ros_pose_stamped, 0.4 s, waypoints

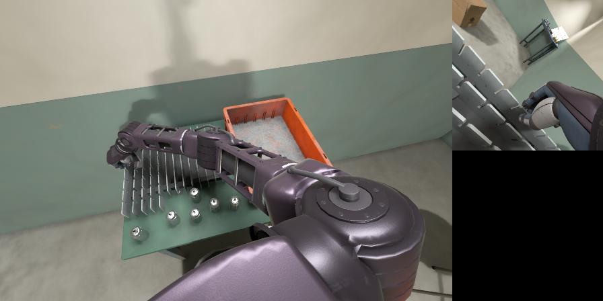R 595 83 66, 20 -7 -98, 33 94 0, 0, tips 13 34 104, 20 45 105, 5 45 105, -8 34 53, -18 33 48. Base. Head -33 56. Camera 112 -40 659, 47 -31 -83, -55 -84 0
pose: {position: {x: 0.5949, y: 0.0830, z: 0.0665}, orientation: {x: 0.169, y: 0.980, z: -0.017, w: 0.105}}
gripper: {position: 0.0000}
thumb: {thumb_x: 0.0129, thumb_y: 0.0339, thumb_z: 0.1043}
index: {index_x: 0.0203, index_y: 0.0452, index_z: 0.1053}
middle: {middle_x: 0.0052, middle_y: 0.0453, middle_z: 0.1049}
ring: {ring_x: -0.0085, ring_y: 0.0337, ring_z: 0.0527}
little: {little_x: -0.0177, little_y: 0.0333, little_z: 0.0480}
base: {forward: 0.0000, left: 0.0000, turn_left: 0.000}
head: {pan: -0.579, tilt: 0.976}

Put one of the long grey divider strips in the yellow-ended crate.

pose: {position: {x: 0.5939, y: 0.0808, z: 0.1536}, orientation: {x: 0.168, y: 0.980, z: -0.017, w: 0.104}}
thumb: {thumb_x: 0.0137, thumb_y: 0.0431, thumb_z: 0.1011}
index: {index_x: 0.0192, index_y: 0.0401, index_z: 0.1035}
middle: {middle_x: 0.0046, middle_y: 0.0402, middle_z: 0.1027}
ring: {ring_x: -0.0085, ring_y: 0.0336, ring_z: 0.0507}
little: {little_x: -0.0176, little_y: 0.0334, little_z: 0.0451}
base: {forward: -0.0001, left: 0.0000, turn_left: 0.000}
head: {pan: -0.576, tilt: 0.976}
